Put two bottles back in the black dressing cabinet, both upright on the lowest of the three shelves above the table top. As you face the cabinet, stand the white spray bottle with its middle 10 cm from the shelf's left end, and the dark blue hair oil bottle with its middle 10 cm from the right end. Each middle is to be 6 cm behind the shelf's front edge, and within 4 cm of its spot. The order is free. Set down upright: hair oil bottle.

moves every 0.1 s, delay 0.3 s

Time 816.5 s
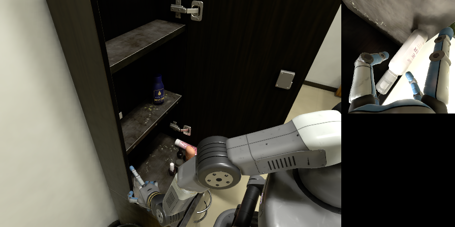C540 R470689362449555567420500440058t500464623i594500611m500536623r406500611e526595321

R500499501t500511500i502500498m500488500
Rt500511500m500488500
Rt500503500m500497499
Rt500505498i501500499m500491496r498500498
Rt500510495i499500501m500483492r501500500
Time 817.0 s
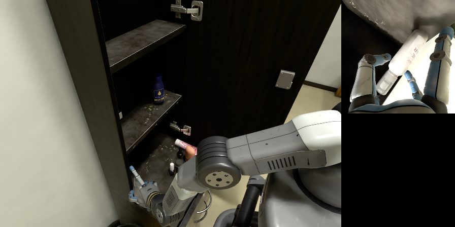C540 R470689362449555567420500439038t500475623i594500611m500526624r407500611e526595321

Rt500514494i496500503m500478490r503500503
Ri495500504m500480491r504500503
Rt500514494i495500504m500479491r504500503
Ri494500504
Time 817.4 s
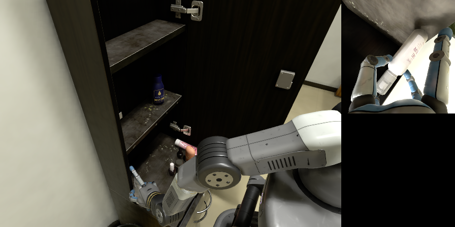C540 R470689362449555567420500439035t500476623i592500612m500524623r410500614e526595321

Ri496500503r504500503
hold
R501498500i498500501r502500501
R502494500i499500500
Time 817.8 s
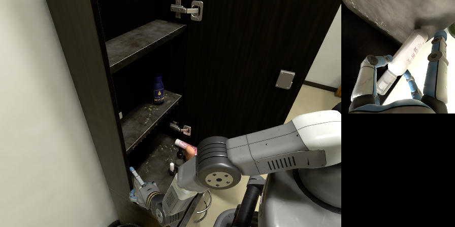C540 R470689362449555567420500439035t500476623i586500617m500524623r413500616e526595321

R504489499
R508481498i497500501
R512474497i495500503
R516469497
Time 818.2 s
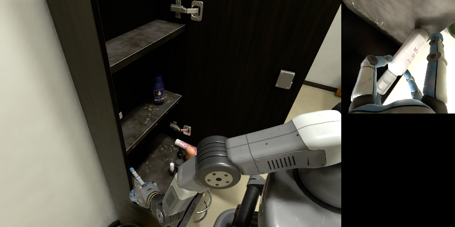C540 R470688362449555567420500439035t500476623i583500618m500524623r418500619e525592321

R518466497500498500500i495500503
R518464497500495500500
R517463498501494500500i499500500m500480491
R517459500501491501500
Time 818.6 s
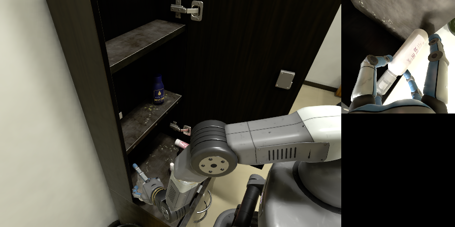C540 R476676361449555566421500439035t500476623i580500620m500524623r420500620e520576321

R516456502500488501500i499500500
R515452504500486500500
R513449506500485500500
R511447507500485500500
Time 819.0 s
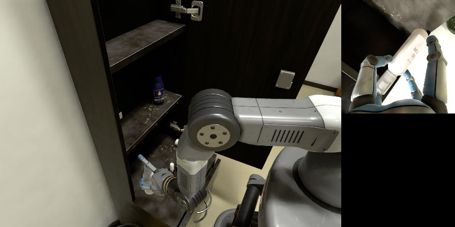C540 R483660359441554559429500429035t500476623i577500621m500524623r420500620e520558326

R508446509500486500500
R505446512500490501500
R502447514500493501500
R496450518500498500500
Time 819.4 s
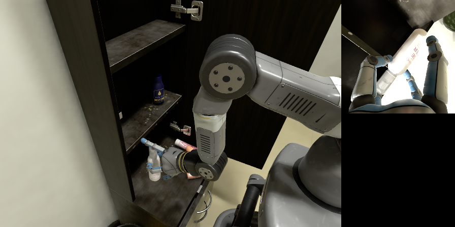C540 R489634362428555543449500414035t500476623i577500621m500524623r420500620e530535337

R491454522501502500500
R483463526501503500500
R477474530500503501500
R471486533500504501500
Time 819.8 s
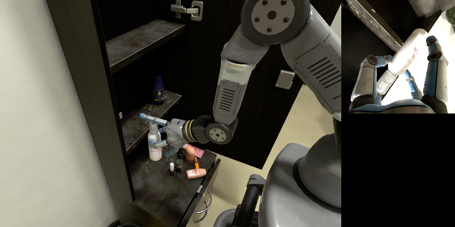C540 R488615368426555539453500412035t500476623i577500621m500524623r420500620e545516337

R468495534500504500500
R470502530
R474507525
R480509518500501501500
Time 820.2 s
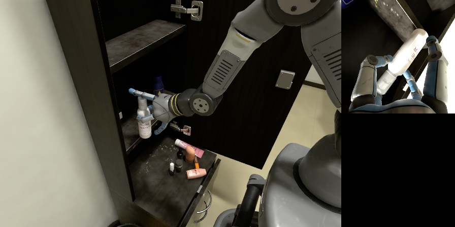C540 R475606384429555544448500415035t500476623i577500621m500524623r420500620e546517340

R486510511
R492509506
R496506504
hold
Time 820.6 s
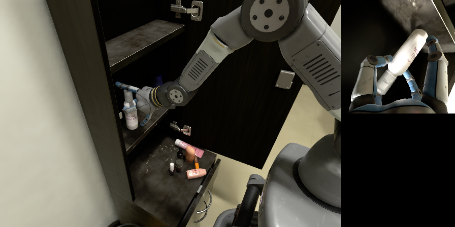C540 R465610393429555544447500415035t500476623i577500621m500524623r420500620e541525345

hold
hold
hold
R500499500
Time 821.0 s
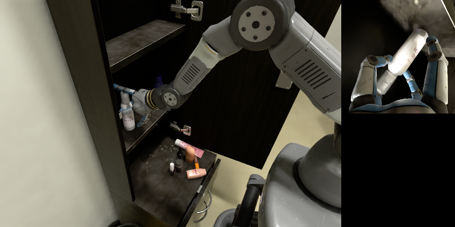C540 R464612394429554545447500415035t500476623i577500621m500524623r420500620e540527345

R500501500
R501502500t500515493i499500501
R502503500
R502503500
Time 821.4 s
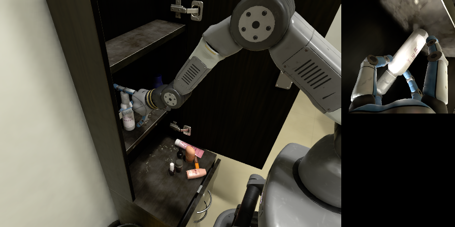C540 R464613394429554545447500415035t500476623i577500621m500524623r420500620e539528346

R501503500
R501503500
R501498500
hold
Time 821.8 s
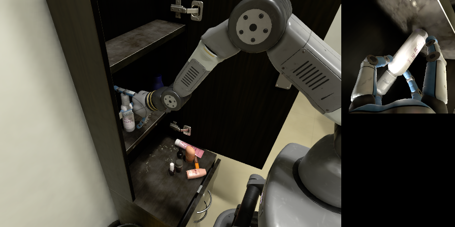C540 R464614394429554545447500415035t500476622i576500622m500524623r420500620e539529346

hold
hold
hold
hold
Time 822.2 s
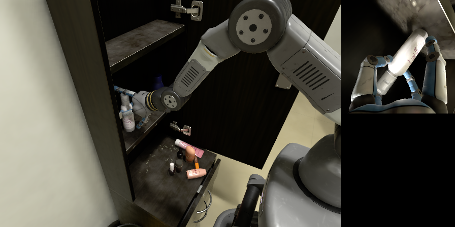C540 R464614394429554545447500415035t500476622i576500622m500524623r419500620e539528346

R501499500t500509497m500487496r497500499
Rt500502500m500498500r499500500
Rt500498500m500501500
Rt500496500m500503500r501500501
Rt500492499i504500498m500507499r498500499
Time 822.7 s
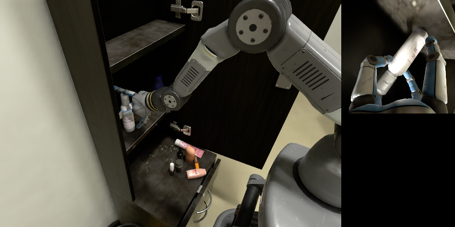C540 R464614394429554545447500415036t500476623i576500622m500525623r418500620e539528346

Rt500492500i511500494m500508499r494500496
Rt500495501i514500491m500506500r489500493
Rt500498501i514500491r493500495
R502498499t500494500i511500492m500507500r490500492
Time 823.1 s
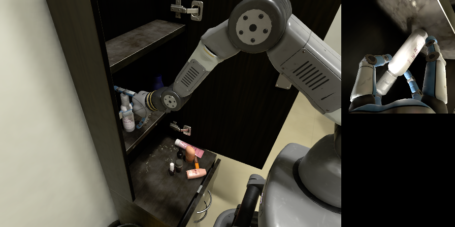C540 R464614394429554545447500415049t500468622i579500621m500531623r417500619e539529346

R505496498t500494500i508500494m500506500r494500495
R509493495r494500495
R515490491
R522486487
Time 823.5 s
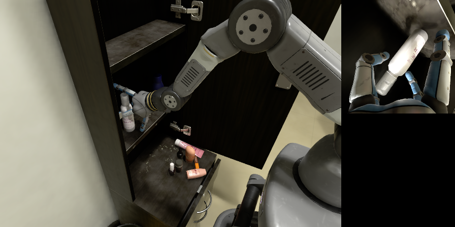C540 R464614393429554545447500415059t500464623i593500611m500536623r409500613e539528346

R530484483i501500499r499500499
R534485480
R536488479
R535491480
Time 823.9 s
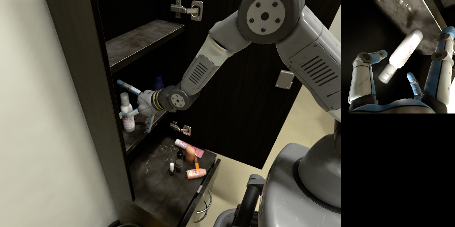C540 R474608387429554545447500415065t500461623i596500609m500539623r404500609e545519342

R531494482
R526497485
R520498488
R515498491
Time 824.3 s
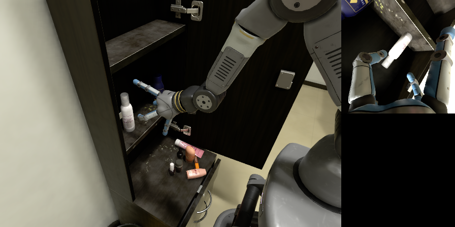C540 R487605379429554545447500415065t500461623i595500610m500539623r404500609e552511338

R511498494
R506498497
hold
R501499500
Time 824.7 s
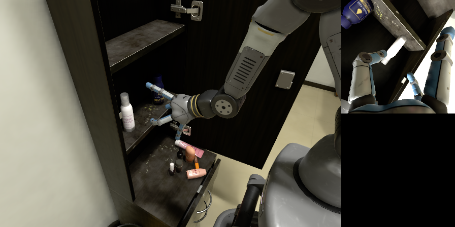C540 R495604374429554544447500415065t500461623i595500610m500539623r404500609e555509336

hold
hold
hold
hold
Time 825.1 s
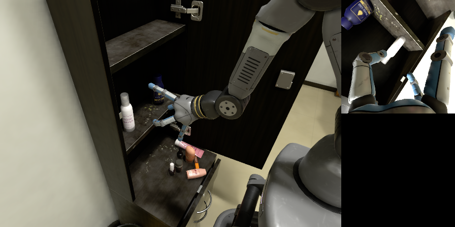C540 R495604373429554544447500415065t500461623i595500610m500539623r404500609e555509336

hold
hold
hold
hold
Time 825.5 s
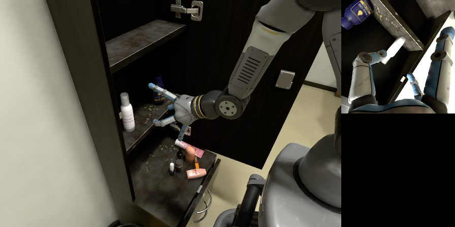C540 R495604373429554544447500415065t500461623i595500610m500539623r404500609e555509336

hold
hold
hold
hold
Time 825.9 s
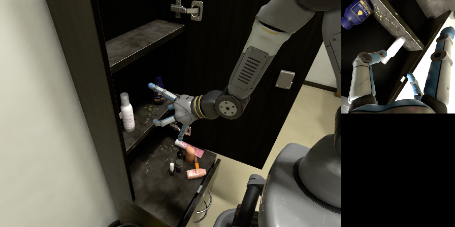C540 R495604373429554544447500415065t500461623i595500610m500539623r404500609e555509336

done
